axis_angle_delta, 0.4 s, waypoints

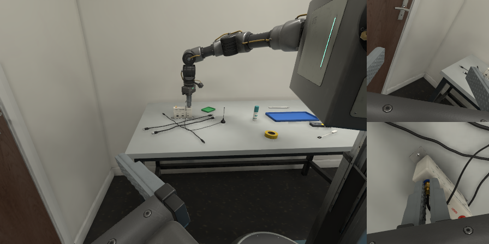R 609 -465 893, 0 -1 -100, 9 100 -1, 7. L 414 483 1110, 86 -50 -7, -48 -85 19, 110. Camera 282 544 1232, 31 -86 -40, -94 -34 -1

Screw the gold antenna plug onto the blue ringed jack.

right position: -0.1 0.1 0.0; rotation: -0.99 -0.02 -0.16 0.1; gripper: 1.7
left position: 0.0 0.0 -0.1
